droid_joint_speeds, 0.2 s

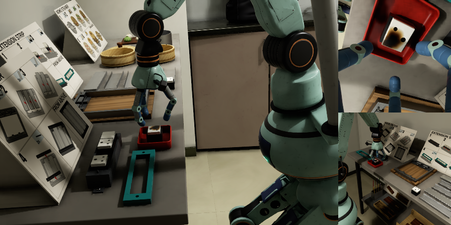R joints -20 8 117 -7 43 28, 374 136 67, 5 0 -100, 100 -7 5, 65, tips 0 -41 146, 35 20 146, -34 20 146. Torso joints 204. Base. Camera 272 1210 510, 4 -93 -38, -100 -1 -9

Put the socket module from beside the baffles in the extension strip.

[0.59, -0.12, 0.04, 0.29, 0.27, -0.06, 0.54, 0.000, 0.000, 0.000, 0.000, 0.000, 0.000, 0.000, 0.000, 0.000, 0.000, 0.000, 0.000, 0.00]
